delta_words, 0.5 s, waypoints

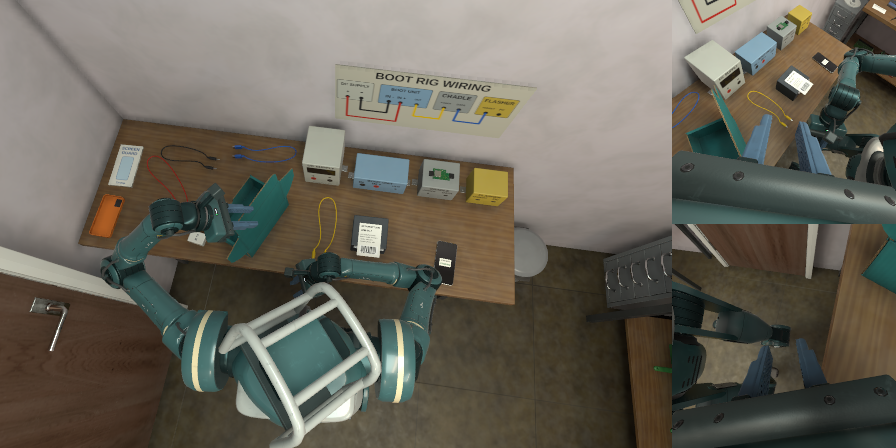R -120 1212 189, -51 85 -16, -29 1 96, 31. L -210 904 318, 67 71 24, 33 1 -94, 31. Base. Camera 1322, 0 95 32, 100 0 0

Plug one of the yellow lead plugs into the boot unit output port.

R near 1 tipaway 0 L near 1 tipaway 0 B519505464
